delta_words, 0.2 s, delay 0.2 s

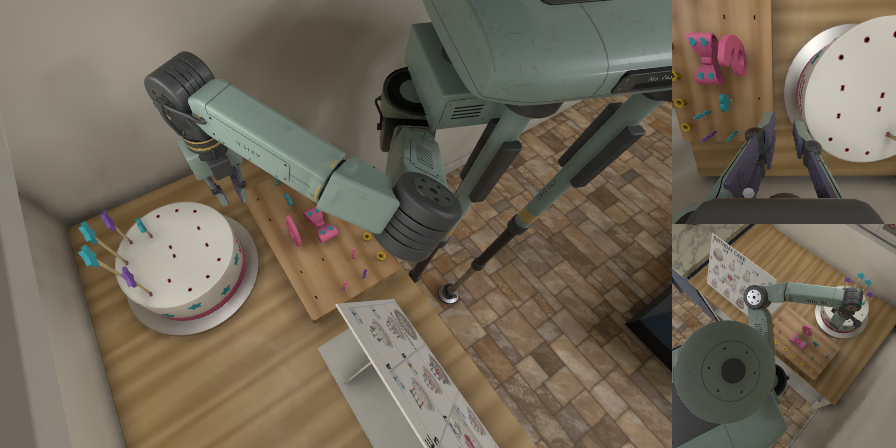R -201 567 369, 2 100 -5, -85 -1 -52, 23. Base. Camera 1591, 1 88 47, 100 -1 0

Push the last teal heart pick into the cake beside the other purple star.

R right 78 down 24 away 34 tipnear 7 tipright 5
